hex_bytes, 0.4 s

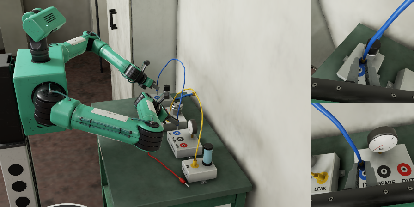R 98 984 1625, 74 64 22, 29 0 -96, 14. L 3 984 2007, 61 65 46, 60 0 -80, 14. Base. Camera 1103, 0 48 88, 100 0 0

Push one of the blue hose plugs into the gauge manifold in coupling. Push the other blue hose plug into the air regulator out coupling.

7477F0889800800800FF3747805887800815800FFF800800800
